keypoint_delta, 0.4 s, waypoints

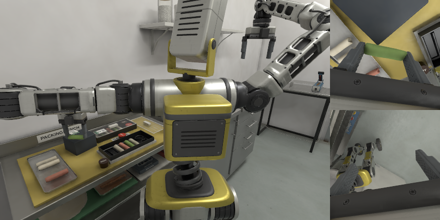R 417 56 860, 0 100 0, 100 0 6, 110. L -424 414 764, -1 100 0, 100 1 0, 73. Base. Camera 537, 0 35 94, 100 0 0

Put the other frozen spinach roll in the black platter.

R500500500 L600521511488499460516500541 B500500500
